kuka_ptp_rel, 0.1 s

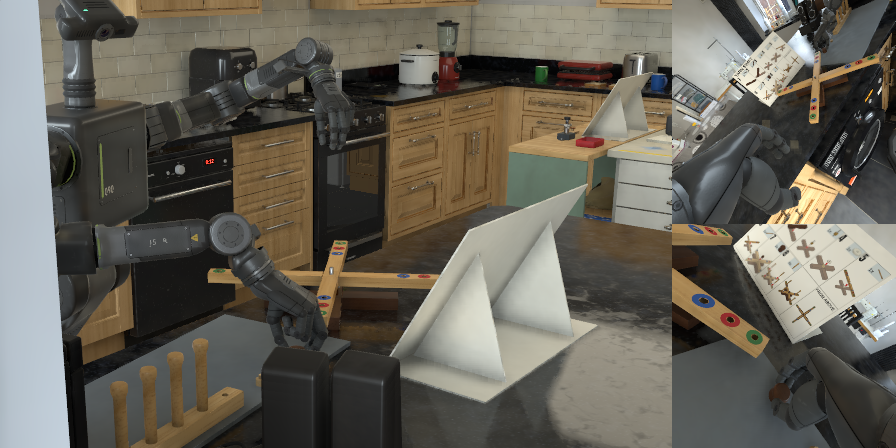R joints 68 58 -68 92 64 -58 25, 560 -322 34, 0 0 -100, 99 17 0, 20, tips 16 31 123, 24 65 125, 7 67 125, -10 41 62, -21 39 56. L joints 109 82 -81 96 113 -83 -26, 406 403 250, 0 -1 -100, -71 71 -1, 49, tips 15 -15 124, 24 -79 125, 7 -79 126, -10 -40 66, -21 -39 59. Torso joints 340. Camera 1015 -1696 625, -26 93 -25, 96 27 1

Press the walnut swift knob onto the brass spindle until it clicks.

R: PTP_REL {A1 1.77, A2 -0.03, A3 0.03, A4 0.58, A5 0.77, A6 -1.77, A7 0.27}
R: GRIP(5.4)
R: SET_ring({ring_x 0.0, ring_y -0.1, ring_z -1.3})
L: GRIP(49.8)
